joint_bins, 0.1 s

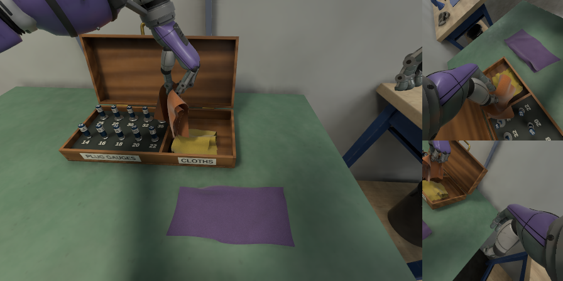R joints -17 96 79 115 -82 79 -164, 449 -326 250, 0 1 -100, 95 31 1, 46, tips 15 16 124, 21 78 125, 4 78 125, -12 77 122. L joints 133 30 -86 75 109 -90 -43, 556 112 178, 0 35 -94, 0 94 35, 0, tips 14 -38 125, 22 -53 126, 2 -50 126, -12 -47 122. Torso joints 362. Base. Head 3 46. Camera 187 4 392, 70 3 -72, 5 -100 0

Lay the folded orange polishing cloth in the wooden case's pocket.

128 128 128 128 128 128 128 125 128 128 128 128 128 128 128 128 128 128 128 128 129 130 125 130 129 129 126 0 128 128 128 128 128 128 128 128 128 128 128 128 128 128 128 128 128 128
